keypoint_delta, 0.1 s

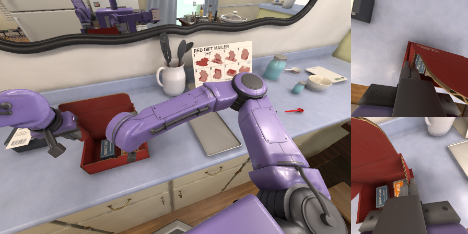R -148 394 342, -18 68 71, 97 2 23, 6. L -351 387 282, -12 93 35, 92 -2 38, 6. Base. Camera 554, 0 72 69, 100 0 0

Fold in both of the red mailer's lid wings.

R510535475495466526483466524 L509527466483480534494480540 B500500500
